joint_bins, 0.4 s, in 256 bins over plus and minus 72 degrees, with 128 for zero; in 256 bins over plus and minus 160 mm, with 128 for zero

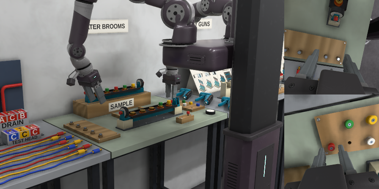R joints 12 76 14 63 0 26 77, 517 -289 853, 1 0 -100, -100 0 -1, 32. L joints 32 59 4 103 -145 -32 27, 385 309 959, -4 -38 -93, -100 -2 5, 60. Torso joints 880. Base. Camera -739 1107 1298, 71 -66 -23, -68 -73 0

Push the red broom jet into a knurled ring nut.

128 136 127 121 128 128 128 88 128 128 128 128 128 128 128 162 128 128 128 128
